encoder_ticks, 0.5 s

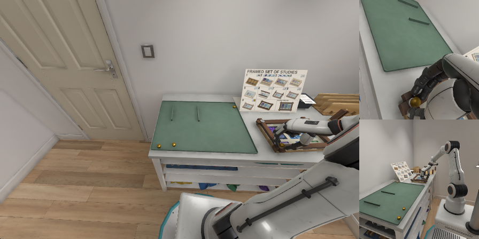R joints 54 18 95 9 93 -139, 452 -325 67, -1 0 -100, 69 72 -1, 26, tips 21 43 177, 34 90 178, 9 90 178, -14 57 94, -30 56 84. Torso joints 340. Base. Camera 21 166 609, 70 10 -71, 15 -99 0
2660,2251,3131,2150,3104,462,26,21,43,177,34,90,178,9,90,178,-14,57,94,-30,56,84,340,0,0,2048

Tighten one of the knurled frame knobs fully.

2660,2253,3131,2148,3106,464,17,21,49,176,34,86,178,9,86,178,-14,57,94,-30,56,84,340,0,0,2048
